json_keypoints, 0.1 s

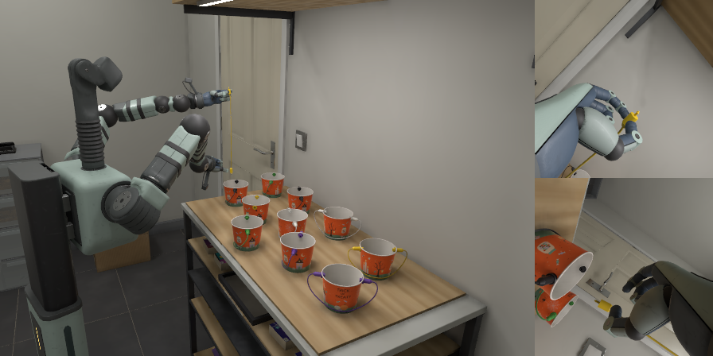R 614 101 188, 93 -16 -34, 17 99 -1, 14, tips 14 21 90, 14 58 92, 6 37 62, -9 33 55. L 640 93 499, 33 -93 18, -94 -34 -1, 2, tips 17 -28 90, 17 -46 92, 6 -38 53, -8 -36 47. Base. Camera -340 -1141 677, 66 68 -32, 73 -69 2
{"right": {"points": [502.4, 120.4, 229.4, 610.7, 84.6, 188.4, 616.4, 118.2, 188.2], "thumb": [14.3, 20.7, 90.4], "index": [14.1, 58.0, 91.8], "middle": [5.7, 36.6, 61.9], "ring": [-8.6, 33.5, 55.2]}, "left": {"points": [600.6, 204.6, 478.0, 630.2, 89.7, 499.0, 650.5, 97.0, 499.1], "thumb": [17.1, -27.8, 90.4], "index": [17.3, -46.2, 91.5], "middle": [5.7, -37.6, 53.2], "ring": [-8.2, -35.7, 46.8]}, "base": [0.0, 0.0, 0.000]}

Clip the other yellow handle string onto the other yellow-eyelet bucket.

{"right": {"points": [522.7, 118.4, 221.9, 632.0, 80.2, 185.8, 637.7, 114.3, 183.9], "thumb": [13.9, 20.3, 90.8], "index": [14.0, 57.9, 91.8], "middle": [5.7, 36.5, 61.6], "ring": [-8.7, 33.5, 55.3]}, "left": {"points": [600.6, 204.6, 477.9, 630.8, 90.0, 499.0, 649.9, 96.8, 499.1], "thumb": [18.7, -37.8, 86.2], "index": [17.5, -35.5, 84.5], "middle": [5.8, -37.7, 53.1], "ring": [-8.2, -35.8, 46.8]}, "base": [0.2, 0.2, 0.000]}
